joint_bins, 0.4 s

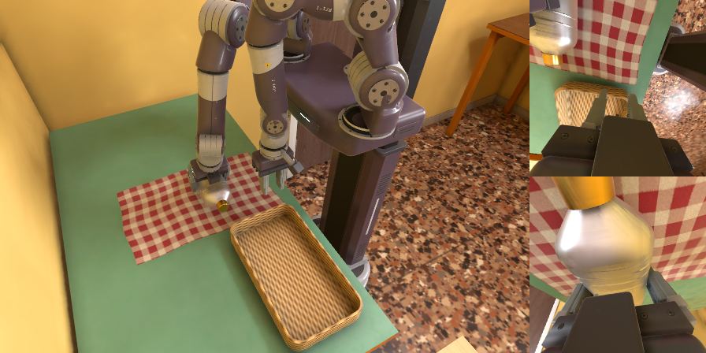R joints -33 59 20 89 -37 30 -22, 392 -54 42, 0 -36 -93, 100 1 0, 87. L joints -24 19 48 120 1 -7 -66, 258 103 108, 1 0 -100, -100 -1 -1, 38. Torso joints 802. Base. Camera 563 692 799, -31 -64 -70, -90 43 0

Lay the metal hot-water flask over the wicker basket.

128 140 129 117 126 127 131 190 129 128 128 128 127 128 128 103 128 128 128 128
